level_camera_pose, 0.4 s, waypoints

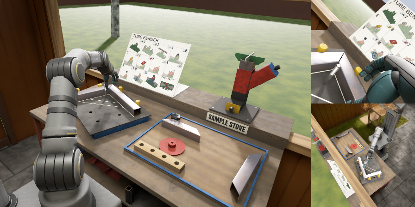R -212 464 1024, -9 99 14, 40 -9 91, 50, tips 12 8 104, 18 70 105, 4 71 105. Base. Camera 604, 2 48 88, 100 -4 0
R447616506491599514540491591050t500500500i500500500m500500500 B500500500

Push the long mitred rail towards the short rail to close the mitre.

R462623502478591535577494564050
